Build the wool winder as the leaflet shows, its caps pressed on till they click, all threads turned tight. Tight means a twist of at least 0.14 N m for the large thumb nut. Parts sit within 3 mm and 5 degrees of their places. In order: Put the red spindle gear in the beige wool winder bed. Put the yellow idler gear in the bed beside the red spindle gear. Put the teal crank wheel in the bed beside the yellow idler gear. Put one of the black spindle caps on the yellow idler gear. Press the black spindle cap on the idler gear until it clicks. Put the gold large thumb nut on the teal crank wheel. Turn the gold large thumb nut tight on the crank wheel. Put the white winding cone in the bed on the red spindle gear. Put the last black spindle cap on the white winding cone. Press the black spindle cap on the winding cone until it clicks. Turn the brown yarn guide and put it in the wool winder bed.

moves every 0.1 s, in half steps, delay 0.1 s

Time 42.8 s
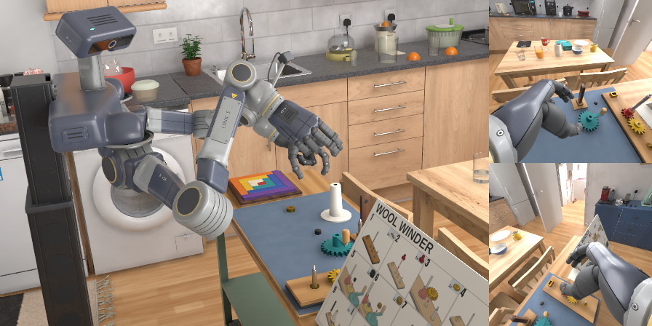C521 R535608553557577529546500411042t515518624i524576626m506576625r490540566l478539560e462622510 L534650615521578441406500466055t515488624i524418626m506418625r490460566l479461559e453634699

L527584455500496500500
L521570462500496500500
L513548475
L504528485500498500500
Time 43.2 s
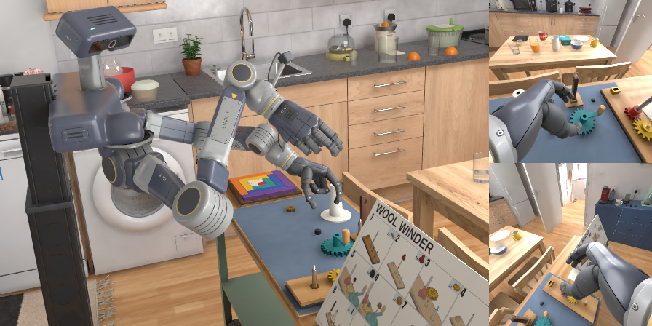C521 R536608553557577529546500411042t515518624i524576626m506576625r490540566l478539560e462622510 L541667605523578442407500464055t515488624i524418626m506418625r490460566l479461559e454641689

L498514493
L495506496
hold
hold
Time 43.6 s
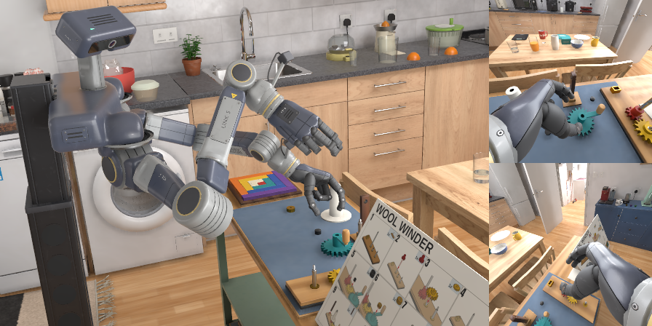C521 R535608554557577529546500411042t515518624i524576626m506576625r490540566l478539560e462622510 L542670604523578442407500463055t515488624i524418626m506418625r490460566l479461559e454643686

hold
hold
L493500502
L490500502
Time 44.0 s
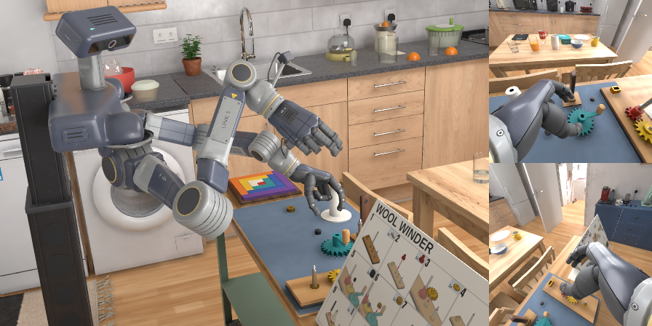C521 R535608554557577529546500411042t515518624i524576626m506576625r490540566l478539560e462622510 L542669604523578442407500463055t515488624i524418626m506418625r490460566l479461559e454643686

hold
hold
L498518493t500498500i500502500m500502500
L500534484t500495500i500505500m500505500e507500469
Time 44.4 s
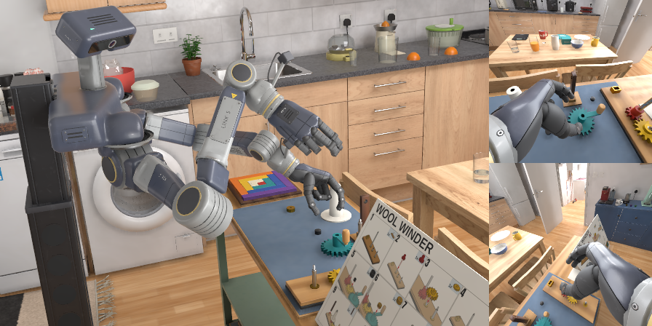C521 R535608554557577529546500411042t515518624i524576626m506576625r490540566l478539560e462622510 L542670604523578442407500463055t515488624i524418626m506418625r490460566l479461559e454643686

L501546480502500501500
L502552478t500496500i500505500m501505500
L499554479t500496500i500506500m501505500
L499548479t500496500i500506500m500505500
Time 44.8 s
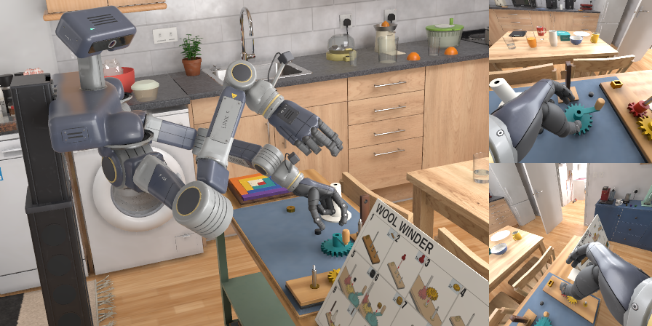C521 R536608553557577529546500411042t515518624i524576626m506576625r490540566l478539560e462622510 L544681599523578442407499463042t515482624i524425626m507425625r490460566l479461559e454646680

L497536485t500496500i500506500m500505500
L496526492t500496500i500506500m500505500
L495516493t500496500i500506500m500505500
L493510496t500496500i500506500m500505500
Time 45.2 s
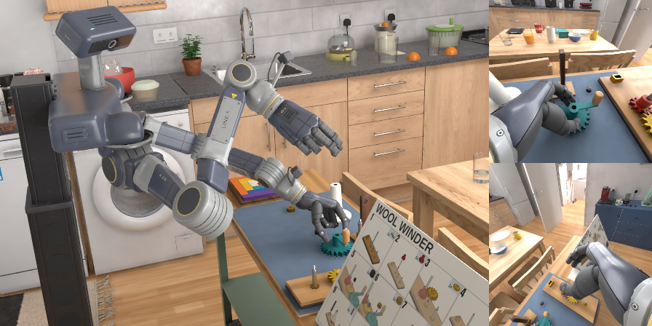C521 R535608554557577529546500411042t515518624i524576626m506576625r490540566l478539560e462622510 L545687596523578442407500463030t515478624i524433626m506431625r490460566l479461559e454648676

Lt500495500i500506500m500505500
Lt500495500i500502500m500505500
L492502501t500495500m500505500
Lt500495500m500505500
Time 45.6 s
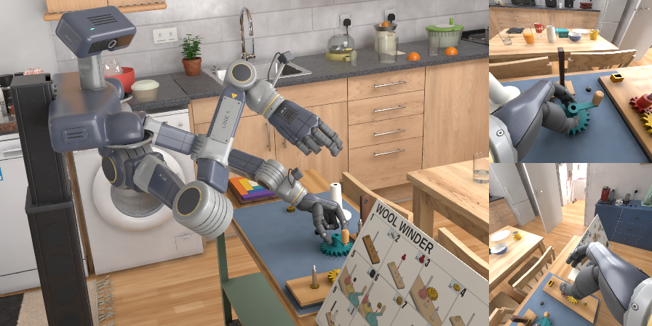C521 R536608554557577529546500411042t515518624i524576626m506576625r490540566l478539560e462622510 L545688596523578442407500463021t515473625i524437626m506436626r490460566l479461559e454648676

Lt500499500i500502500m500501500
Lt500492498i499506499m500504498r500500499
L492502501502502501500t501484495i499510497m499508496r500500497l501499498
Lt502478493i498511496m499511495
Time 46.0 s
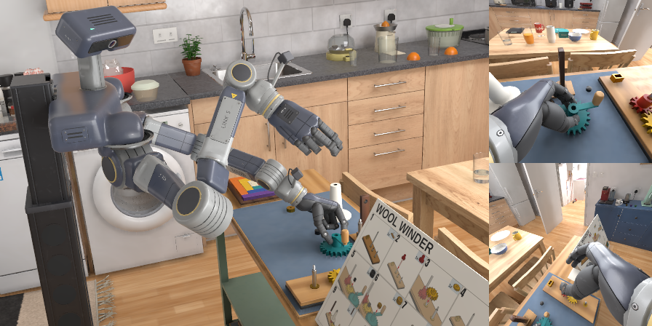C521 R535608554557577529546500411042t515518624i524576626m506576625r490540566l478539560e462622510 L545688596523578442407500463018t516471625i524438626m507438626r490460566l479461559e454648676

L490492497t501486496i499507498m499507497r500500497l501500497
L488476493i499506498m500507497r500500497l500500498
L480460473r500500497l500500498e513472472
L472450449r500500497l500500498e516466456
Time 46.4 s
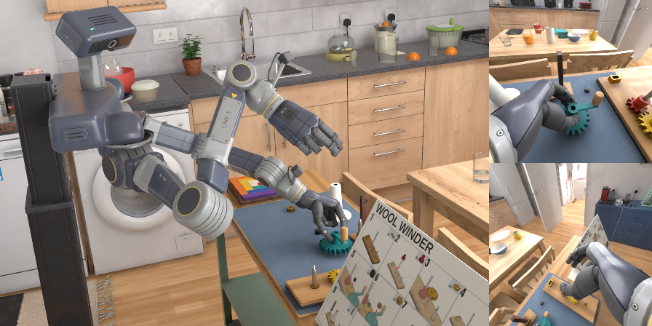C521 R536608554557577529546500411042t515518624i524576626m506576625r490540566l478539560e462622510 L544684595522579442407499463016t515470624i524439625m506438625r490460562l479461556e454647676

L465448430t501484495i499507498m500508497r500500497l500499498e513468441
L461452421500500500500t501482494i498508497m499509496l500499498e509470432
L461456419t502480493i498509497m499510496r500499497l500499498e506468427
L461460419l500499498
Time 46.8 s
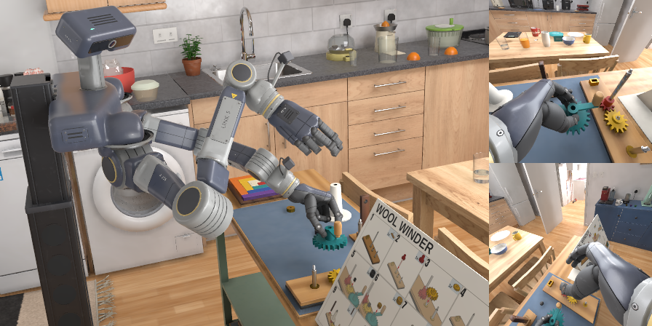C521 R535608553557577529546500411042t515518624i524576626m506576625r490540566l478539560e462622510 L538673579523578442407500463016t515470624i524439625m506438625r490460559l479460553e457640667

L459462417
L459468417i499510496r499499499l500499499
L458476416
L458484416
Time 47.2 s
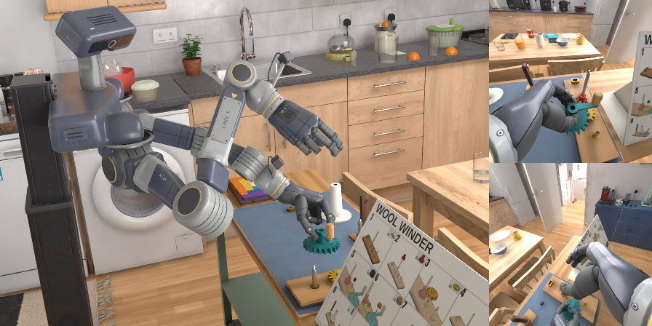C521 R536608553557577529546500411042t515518624i524576626m506576625r490540566l478539560e462622510 L530665557522579442407499463016t515469624i524440625m506438625r490458557l478458551e455633647

L462496430i498509497r500499499
L472510456
L484516482
L490514497
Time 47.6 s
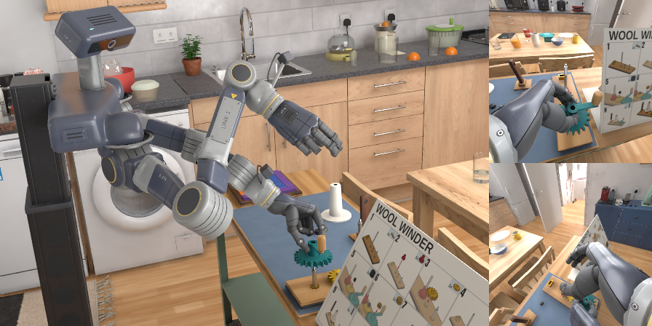C521 R535608553557577529546500411042t515518624i524576626m506576625r490540566l478539560e462622511 L525666546522579442407499463016t515469624i524439625m506438625r490458556l478458551e451632636

L493508502
hold
hold
hold
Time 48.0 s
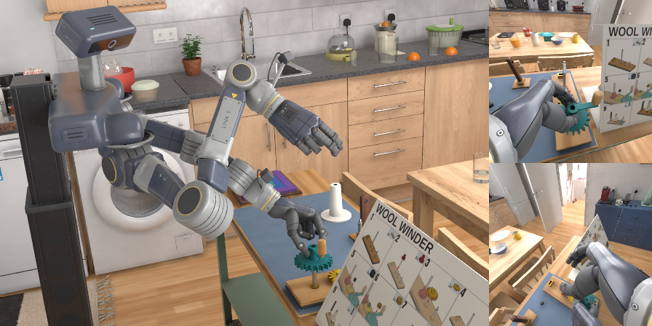C521 R536608554557577529546500411042t515518624i524576626m506576625r490540566l478539560e462622511 L525667545523578442407500463016t515469624i524439625m506438625r490457556l478458551e451632635

L492506504
L493510505
L493512505
L492512506
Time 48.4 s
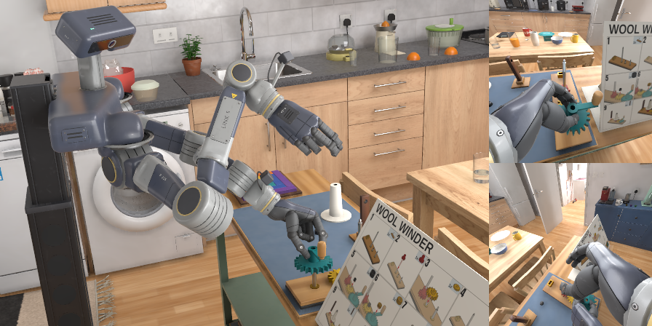C521 R535608553557577529546500411042t515518624i524576626m506576625r490540566l478539560e462622511 L525669545523578442407500463016t515469624i524439625m506438625r490457556l478458551e450633635

L491514505t501481494m500511495
L492516504e498496490
L492514504
L493508505
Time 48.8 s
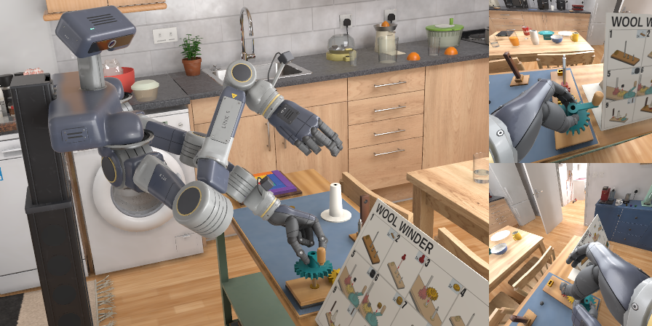C521 R535608554557577529546500411042t515518624i524576626m506576625r490540566l478539560e462622511 L525672545523578442407500463016t515469624i524439625m506438625r490457556l478458551e450633636

L493510505
hold
hold
L493506505
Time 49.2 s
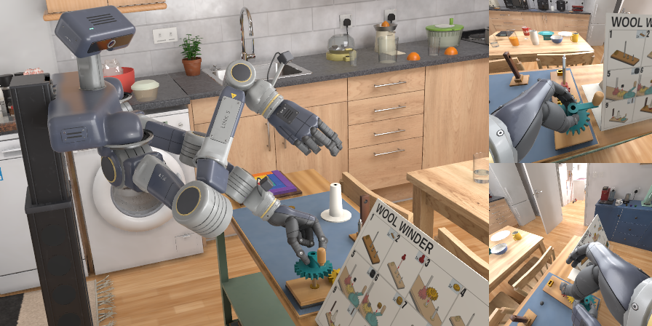C521 R535608554557577529546500411042t515518624i524576626m506576625r490540566l478539560e462622510 L525672545523578442407500463016t516470624i524439625m506439625r490457556l478458551e450633636

L493502505
L495502506
hold
L494504508
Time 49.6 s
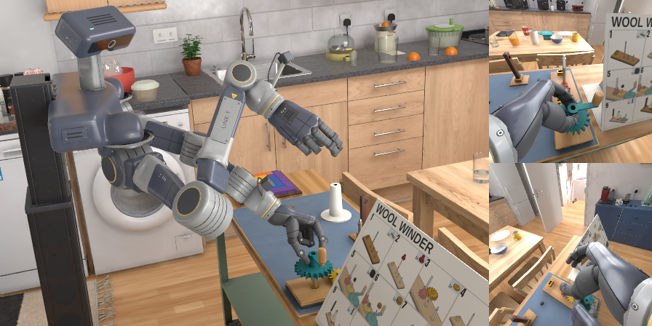C521 R536608553557577529546500411042t515518624i524576626m506576625r490540566l478539560e462622510 L525672545523578442407500463016t516470624i524439625m506439625r490457556l478458551e450633636

L491504508
L489504507
L489504504
L490504502
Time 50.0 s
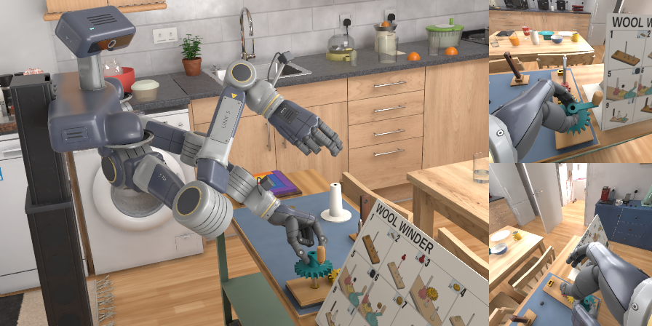C521 R535608554557577529546500411042t515518624i524576626m506576625r490540566l478539560e462622511 L525672546523578442407500463016t516470624i524439625m506438625r490457556l478458551e451633636

L490504500
L493502499
L494502501
L496502505
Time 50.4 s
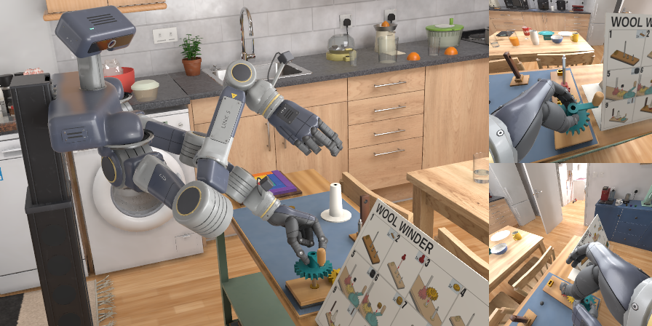C521 R535608554557577529546500411042t515518624i524576626m506576625r490540566l478539560e462622511 L525672545523578442407500463016t515470624i524439625m506438625r490457556l478458551e450633635

hold
L495504509
hold
L492506506
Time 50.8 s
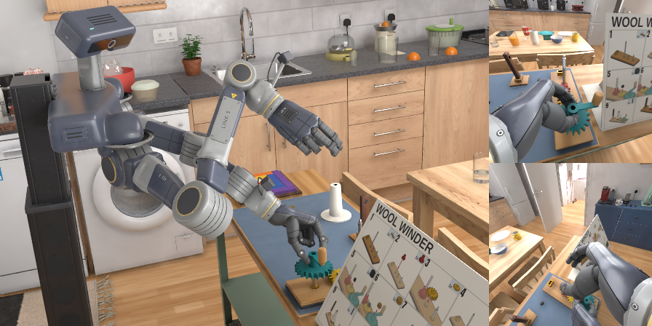C521 R535608553557577529546500411042t515518624i524576626m506576625r490540566l478539560e462622510 L525672545523578442407500463016t516470624i524439625m506439625r490457556l478458551e450633635

L491508505
L491510505
L492508504t500481493m499510496
L492508504
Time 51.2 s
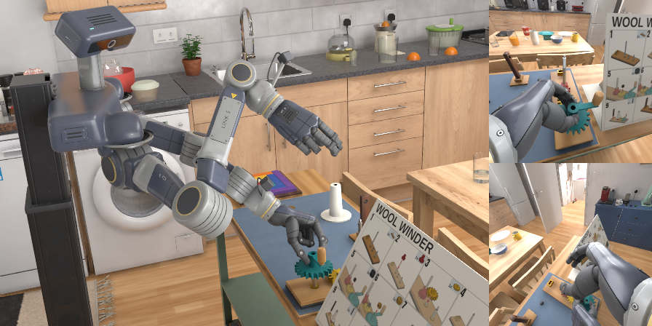C521 R535608554557577529546500411042t515518624i524576626m506576625r490540566l478539560e462622511 L525672545523578442407500463016t516470624i524439625m506438625r490457556l478458551e450634636

hold
L492506504
L492492504
L492478504
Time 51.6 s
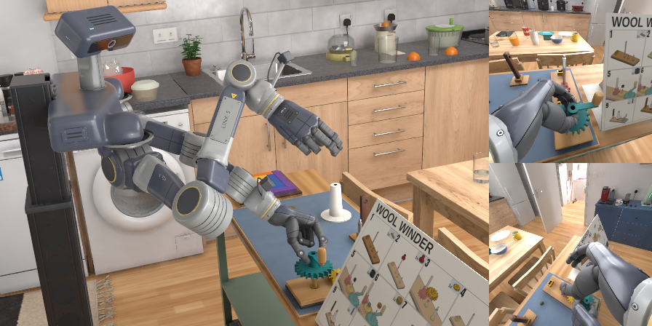C521 R535608554557577529546500411042t515518624i524576626m506576625r490540566l478539560e462622510 L525672545523578442407500463016t515469624i524439625m506438625r490457556l478458551e450633636

L492472504
L492478504
L492488504
hold
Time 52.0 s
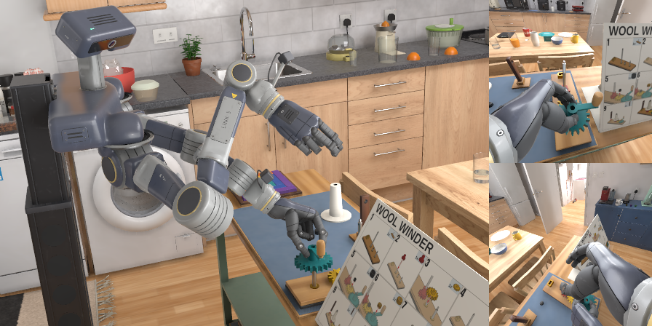C521 R535608553557577529546500411042t515518624i524576626m506576625r490540566l478539560e462622511 L525667545523578442407500463016t514469624i523439625m506438625r490457556l478458551e451632636

hold
hold
L493506505
L493512505
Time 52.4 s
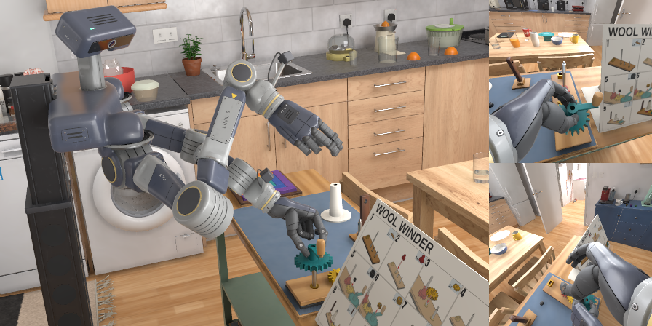C521 R536608553557577529546500411042t515518624i524576626m506576625r490540566l478539560e462622511 L525667545522578442407499463016t514469624i523439625m506438625r490457556l478458551e451632636

L493514505
L492512504
L492514504
L491516505
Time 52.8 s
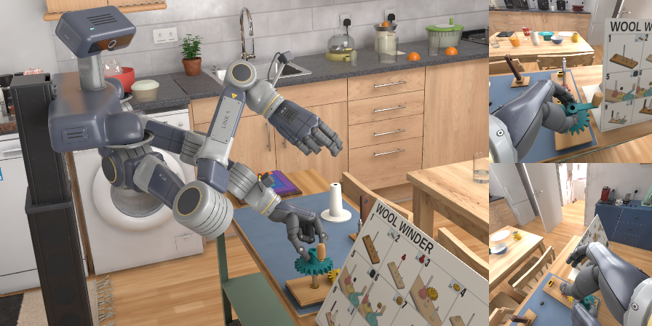C521 R536608553557577529546500411042t515518624i524576626m506576625r490540566l478539560e462622511 L525670545522578442407499463016t514469624i523439625m506438625r490457556l478458551e450633636

L492514506
L493510505
L493510505
hold
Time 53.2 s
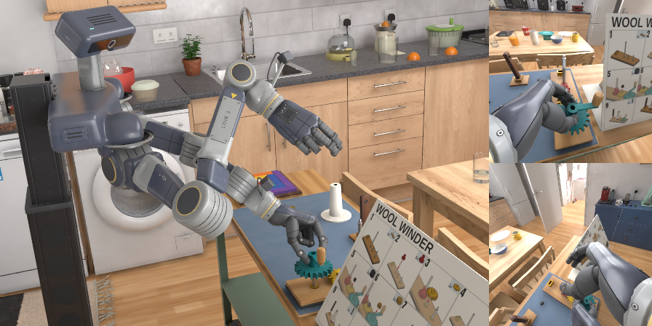C521 R535608554557577529546500411042t515518624i524576626m506576625r490540566l478539560e462622511 L525672545523578442407500463016t515469624i524439625m506438625r490457556l478458551e450634636

hold
L493506505
L493502505
L495502506
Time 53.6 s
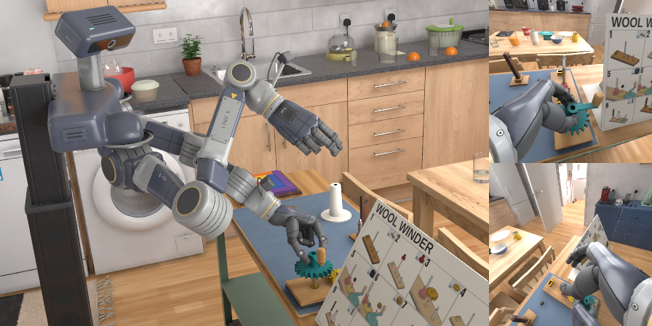C521 R535608554557577529546500411042t515518624i524576626m506576625r490540566l478539560e462622510 L525672545523578442407500463016t515469624i524439625m506438625r490457556l478458551e450634635

L494504508
hold
L491504508
L489504507
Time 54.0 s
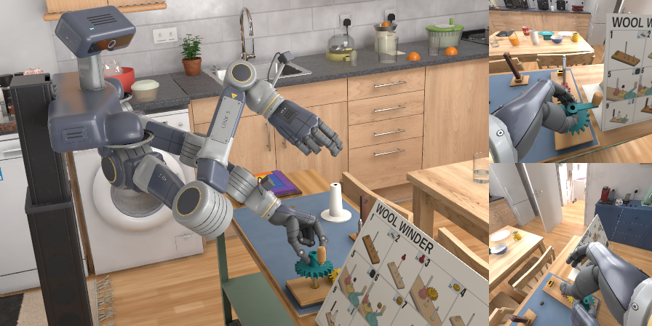C521 R535608553557577529546500411042t515518624i524576626m506576625r490540566l478539560e462622511 L525672546523578442407500463016t515469624i524439625m506438625r490457556l478458551e450634636

L489504504
L490500500
L491498498m500511495
hold
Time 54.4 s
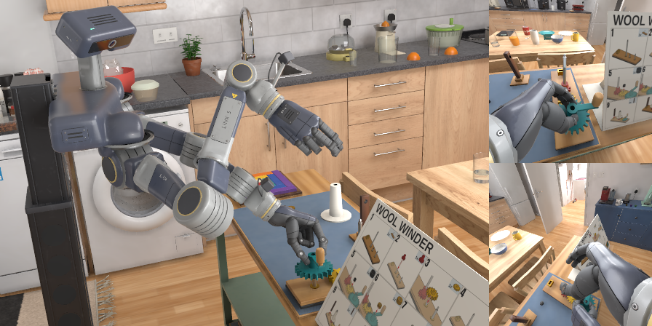C521 R536608554557577529546500411042t515518624i524576626m506576625r490540566l478539560e462622511 L525672545523579442407500463016t514469623i523440625m506438625r490457556l478458551e450634635

L493498502
L495498503
L496498505t504482494
L495500506
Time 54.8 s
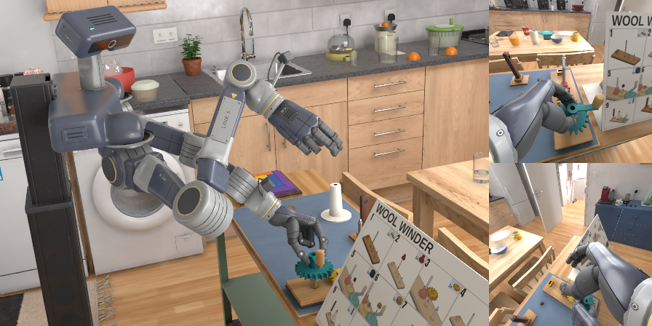C521 R535608554557577529546500411042t515518624i524576626m506576625r490540566l478539560e462622511 L525672545523579442407500463016t513469623i523440625m506438625r490457556l478458551e450634635

L494500508
L491502508
L489506504
hold
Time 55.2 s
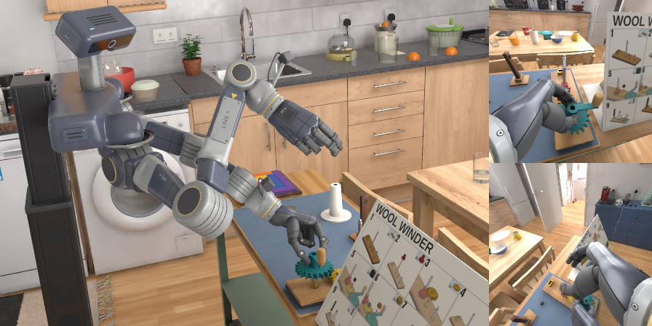C521 R535608553557577529546500411042t515518624i524576626m506576625r490540566l478539560e462622510 L525672546522578442407499463016t515469624i523440625m506438625r490457556l478458551e450634636

hold
hold
L492484504
L492468504
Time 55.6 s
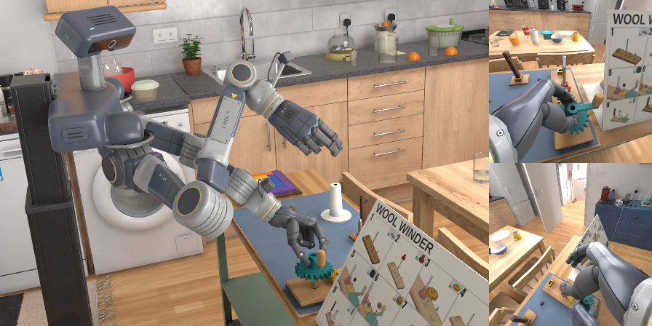C521 R536608554557577529546500411042t515518624i524576626m506576625r490540566l478539560e462622510 L525673546523579442407500463016t515469624i523440625m506438625r490457556l478458551e450634635

L492468504
L492478504
hold
L493498505
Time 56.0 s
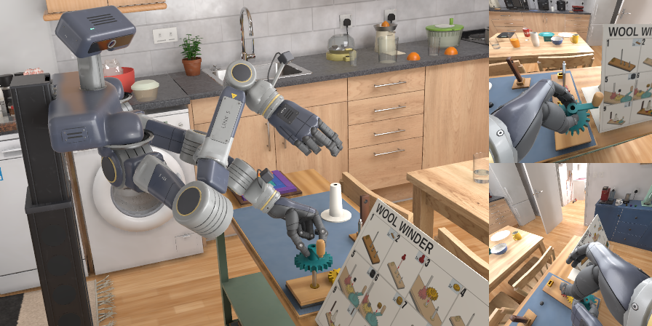C521 R535608553557577529546500411042t515518624i524576626m506576625r490540566l478539560e462622510 L525667545522578442407499463016t515469624i523440625m506438625r490457556l478458551e451632635

L493500505
hold
hold
L493506505
